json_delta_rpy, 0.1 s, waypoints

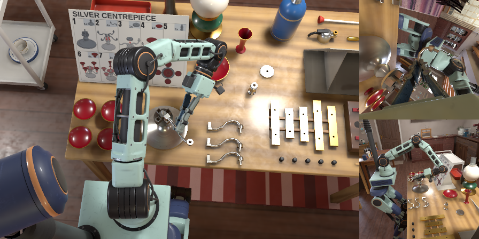R 305 -119 167, -86 35 -36, -50 -51 70, 6. Base. Camera -123 -141 1381, 35 2 -94, 6 -100 1

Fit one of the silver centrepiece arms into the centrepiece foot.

{"arm": {"position": {"x": 2.1, "y": -1.9, "z": -2.0}, "rotation": {"roll": -2.8, "pitch": -3.2, "yaw": 0.1}, "grip": 0.05}}
